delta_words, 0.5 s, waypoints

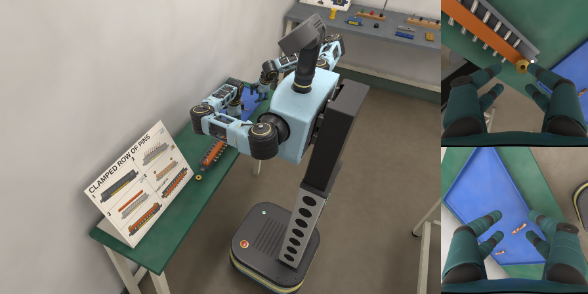R 206 1044 1400, -18 94 29, 42 34 -84, 36, tips 19 -26 131, 19 26 131, -19 26 131, -19 -26 131. L 69 1042 1168, 1 100 0, -19 0 98, 36, tips 19 26 131, 19 -26 131, -19 -25 131, -19 26 131. Base. Camera 1134, 0 72 70, 100 -1 0

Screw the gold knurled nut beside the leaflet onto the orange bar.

R up 1 tipaway 0 open 1i500500500m500500500r500500500 L left 34 up 4 near 63 tipnear 1 ccw 59 close 1t500500500i500500500m500501499r500499500 B500500500
